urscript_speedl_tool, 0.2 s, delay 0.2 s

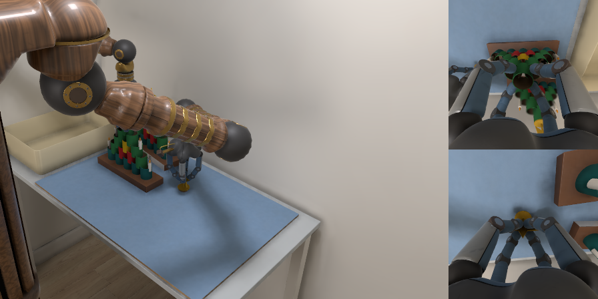R -90 952 1404, 0 100 0, 6 0 100, 9, tips 0 -14 178, 14 0 178, 0 15 178, -14 0 178. L -316 785 1497, 0 100 -1, -100 0 -6, 46, tips 0 33 179, 34 0 178, 0 -33 179, -33 0 178. Base. Camera 1021, 3 50 86, 100 -7 0

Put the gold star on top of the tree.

speedl(in_tool([-0.001, -0.003, -0.029, 0.00, 0.00, 0.00]), a=5) # right
rq_move(255) # right
set_thumb([0.000, 0.006, -0.006]) # right
set_index([-0.010, 0.000, -0.005]) # right
set_middle([0.000, -0.011, -0.006]) # right
set_ring([0.012, 0.001, -0.006]) # right
speedl(in_tool([-0.004, 0.042, -0.100, 0.00, 0.00, 0.00]), a=5) # left
rq_move(185) # left
set_thumb([0.000, 0.000, 0.000]) # left
set_index([0.005, 0.000, 0.000]) # left
set_middle([0.000, -0.007, 0.000]) # left
set_ring([-0.007, 0.000, 0.005]) # left
set_base([0.000, 0.000, 0.00])
